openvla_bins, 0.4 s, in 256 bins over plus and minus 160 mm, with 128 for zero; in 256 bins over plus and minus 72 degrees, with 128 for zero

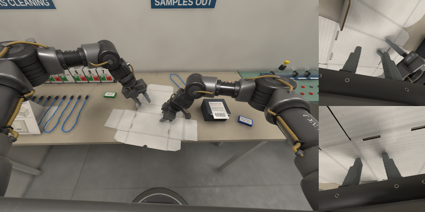R 20 58 705, -40 43 81, -24 81 -54, 44. L -81 -22 656, 40 63 67, 91 -32 -25, 45. Base. Head 2 49. Camera 592, 0 -65 -76

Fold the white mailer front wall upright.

128 128 128 128 128 128 103 108 182 89 116 76 87 105 128 128 128 128 128
